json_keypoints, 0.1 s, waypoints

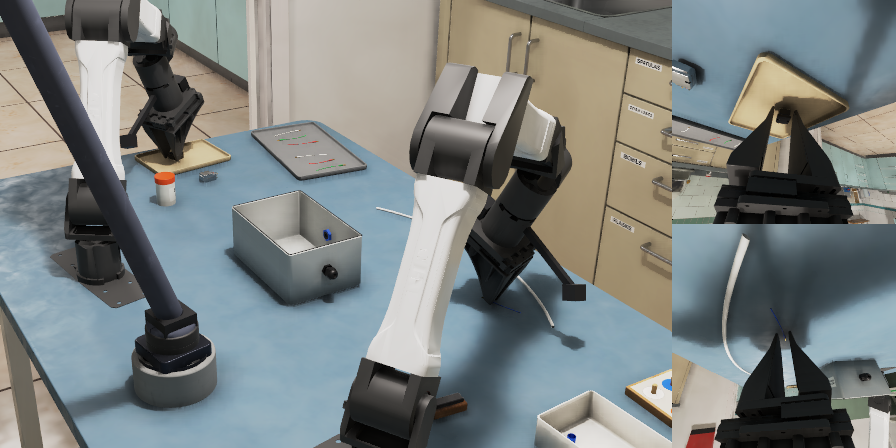R 444 -122 14, -4 45 -89, -99 -13 -2, 13. L 363 591 21, 40 12 -91, -30 95 -1, 25. Camera -482 -843 694, 59 67 -45, 76 -65 1
{"right": {"points": [449.4, -176.2, 120.9, 460.6, -120.2, 14.0, 427.6, -124.6, 13.5]}, "left": {"points": [315.6, 576.8, 129.8, 356.3, 612.7, 20.4, 370.0, 569.7, 20.8]}}

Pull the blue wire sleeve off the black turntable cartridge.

{"right": {"points": [449.9, -176.8, 122.5, 461.3, -120.3, 15.9, 426.9, -124.5, 15.6]}, "left": {"points": [314.0, 575.8, 132.9, 355.7, 611.8, 23.9, 369.0, 568.6, 24.1]}}
